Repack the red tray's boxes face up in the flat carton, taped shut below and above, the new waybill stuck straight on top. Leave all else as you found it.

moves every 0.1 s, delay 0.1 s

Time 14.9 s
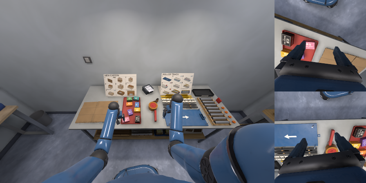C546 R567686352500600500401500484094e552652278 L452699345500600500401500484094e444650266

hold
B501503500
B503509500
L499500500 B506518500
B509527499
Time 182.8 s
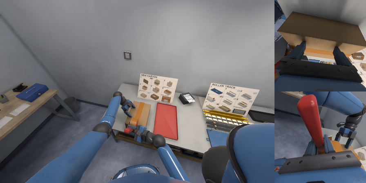C546 R479664315420537547526450583026e563650217 L485692365551584484530500596093e447629296

hold
hold
R507497495497493495500
R516496486493486489500
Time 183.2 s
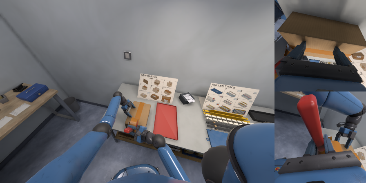C546 R479664314420538546525451584026e563649217 L485692365551585484530500596093e446629296

R522496479491482485500
R526498476491480482500
R532501480492481481500
R536505488495484481500
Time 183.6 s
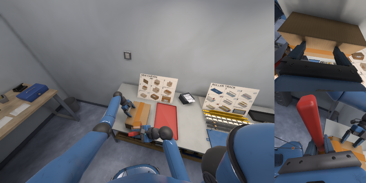C546 R489662304423562518491462592026e554652220 L485692365551585484530500596093e446629296

R539508499500489482500
R541511508504493484500
R542513514506497486500
R543513517507498487500
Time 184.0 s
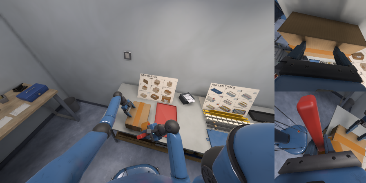C546 R507666304439579509470466589026e548654227 L485692365551585484530500596093e446629296

R543514519507499487500
R544516520507499486500
R545517520508499486500
R546518520508499486500
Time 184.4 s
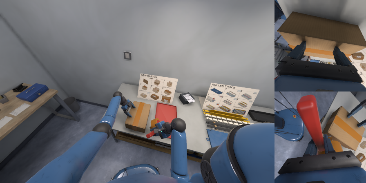C546 R526673311455588517461464585026e544655230 L485692365551585484530500596093e446629296

R547519520507499486500
R547519521507499486500
R549519521508499486500
R551520520508498486500
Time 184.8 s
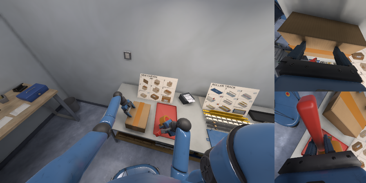C546 R546681319472592526453463580026e541655233 L485692365551585484530500596093e446629296

R554521518507496486500
R556522516505494486500
R559522512504492485500
R561522508504490485500
